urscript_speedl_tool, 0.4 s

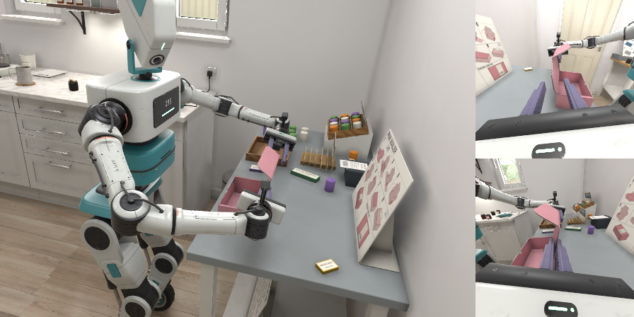R 130 554 968, 18 17 97, 95 23 -22, 6. L 186 553 1205, -18 19 -97, -96 -24 13, 48. Base. Camera 1554, 3 42 91, 100 -7 0

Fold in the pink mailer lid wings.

speedl(in_tool([0.000, 0.000, 0.000, 0.00, 0.00, 0.00]), a=5) # right
rq_move(255) # right
speedl(in_tool([-0.001, -0.086, -0.006, 0.64, 0.01, -0.13]), a=5) # left
rq_move(159) # left
set_base([0.000, 0.000, 0.000])
